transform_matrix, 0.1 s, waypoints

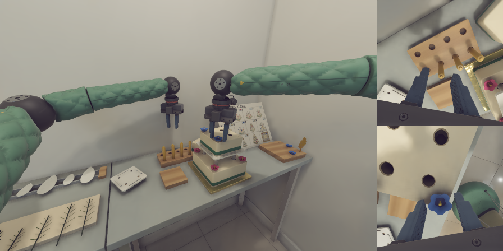R 679 -73 226, 0 0 -100, -50 -86 0, 44. L 855 147 201, 0 0 -100, -19 -98 0, 34. Base. Head 4 20. Camera 156 7 466, 93 7 -35, 8 -100 0
right matrix: 0.865 -0.502 -0.002 0.679 -0.502 -0.865 -0.001 -0.073 -0.001 0.002 -1.000 0.226; gripper: 0.044
left matrix: 0.983 -0.186 -0.001 0.855 -0.186 -0.983 0.000 0.147 -0.001 0.000 -1.000 0.201; gripper: 0.034
base: 0.000 0.000 0.000
head: 0.076 0.346

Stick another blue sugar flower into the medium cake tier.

right matrix: 0.861 -0.509 0.000 0.690 -0.509 -0.861 -0.001 -0.092 0.001 0.001 -1.000 0.256
left matrix: 0.981 -0.191 0.000 0.855 -0.191 -0.981 0.001 0.146 0.000 -0.001 -1.000 0.202
head: 0.069 0.350
